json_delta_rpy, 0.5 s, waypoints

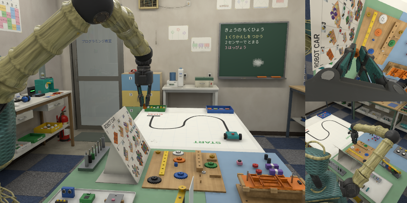R 698 -322 1076, 1 -1 -100, 68 -73 1, 13. Base. Camera -64 -1298 1309, 63 76 -18, 77 -64 -1

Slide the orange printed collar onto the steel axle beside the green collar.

{"arm": {"position": {"x": -78.3, "y": 156.1, "z": 21.6}, "rotation": {"roll": 0.6, "pitch": 0.4, "yaw": 0.0}, "grip": 0.00}, "base": {"forward": 0.1, "left": 0.1, "turn_left": 0.0}}
